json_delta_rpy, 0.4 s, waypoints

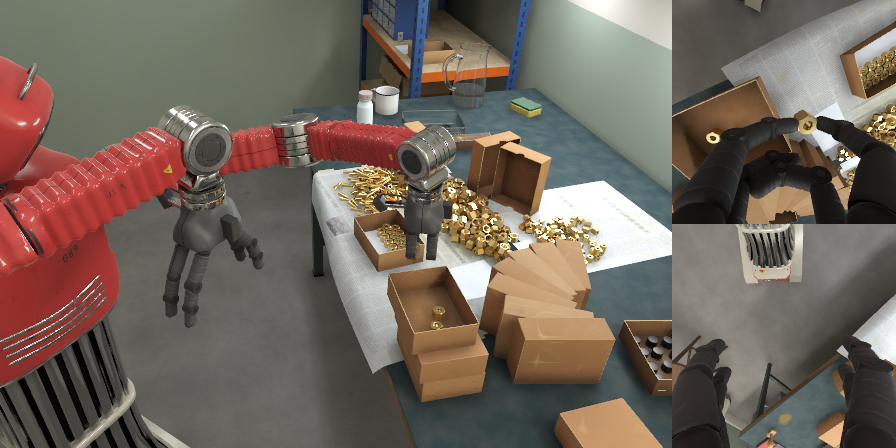R 464 85 307, 0 0 -100, 0 100 0, 126, tips 18 -74 147, 18 74 147, -18 74 147, -18 -74 147. L 633 450 190, 0 13 -99, -35 93 12, 17, tips 18 39 141, 18 7 134, -18 10 125, -18 -19 97. Camera 964 -361 871, -45 69 -58, 84 54 0

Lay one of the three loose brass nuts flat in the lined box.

{"right": {"position": {"x": -0.3, "y": 0.2, "z": -0.4}, "rotation": {"roll": 0.0, "pitch": -0.1, "yaw": 0.0}}, "left": {"position": {"x": -100.7, "y": 111.8, "z": -25.7}, "rotation": {"roll": 0.7, "pitch": 0.2, "yaw": 16.1}, "grip": 0.02, "thumb": {"thumb_x": 0.0, "thumb_y": -3.6, "thumb_z": -0.5}, "index": {"index_x": 0.0, "index_y": 5.0, "index_z": -3.5}, "middle": {"middle_x": 0.0, "middle_y": 7.9, "middle_z": -7.7}, "ring": {"ring_x": 0.0, "ring_y": -2.2, "ring_z": 1.4}}}
